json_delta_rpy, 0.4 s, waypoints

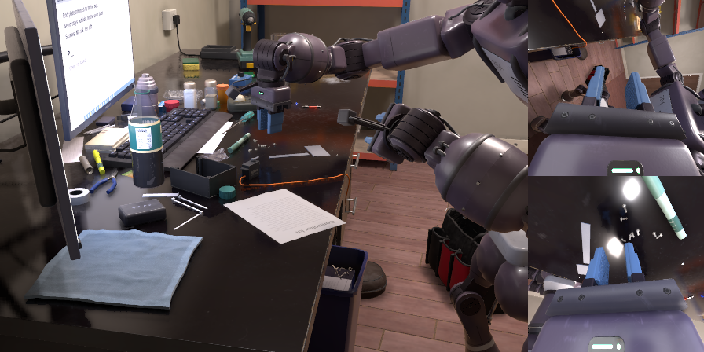R 778 -131 813, 1 0 -100, 62 -78 1, 28. L 561 211 905, 19 -95 -27, -44 -32 84, 35. Camera 742 1308 1247, 3 -93 -37, -100 -3 0

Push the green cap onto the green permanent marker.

{"right": {"position": {"x": -36.3, "y": 28.8, "z": -2.3}, "rotation": {"roll": 0.5, "pitch": 0.2, "yaw": -17.5}}, "left": {"position": {"x": 0.1, "y": -0.1, "z": -0.5}}}
